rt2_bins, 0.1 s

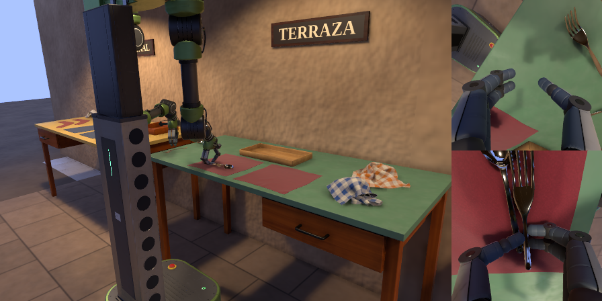R 405 47 810, 0 0 -100, -100 -2 0, 4, tips 0 -12 128, 12 9 130, -12 9 130. L 386 344 892, 0 0 -100, 80 60 0, 37, tips 0 28 145, 12 -26 147, -12 -26 147. Base. Camera -744 -1258 1355, 67 69 -26, 71 -70 -4

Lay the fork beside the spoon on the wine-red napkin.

0 128 128 128 128 128 128 246 128 126 128 128 130 128 128 130 128 128 128 128 128 128 128 180 128 128 128 128 128 128 128 128 128 128 128 128
